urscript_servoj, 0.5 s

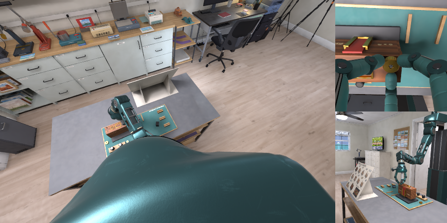R joints -11 23 87 32 -85 129, 522 147 138, 0 -1 -100, -40 -92 1, 24, tips 0 -20 151, 17 10 151, -18 11 152. Torso joints 841. Base. Camera 92 -24 858, 46 -18 -87, -35 -94 0
servoj([-0.2003, 0.3962, 1.5205, 0.5521, -1.4872, 2.2549])
rq_move(214)
set_thumb([0.000, -0.020, 0.151])
set_index([0.017, 0.010, 0.151])
set_middle([-0.018, 0.011, 0.152])
set_torso([0.841])
set_base([0.000, 0.000, 0.0000])

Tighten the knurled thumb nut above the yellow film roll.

servoj([-0.1762, 0.5869, 1.1895, 0.7119, -1.9192, 1.4771])
rq_move(217)
set_thumb([0.000, -0.019, 0.151])
set_index([0.015, 0.008, 0.151])
set_middle([-0.015, 0.009, 0.151])
set_base([0.000, 0.000, -0.0001])
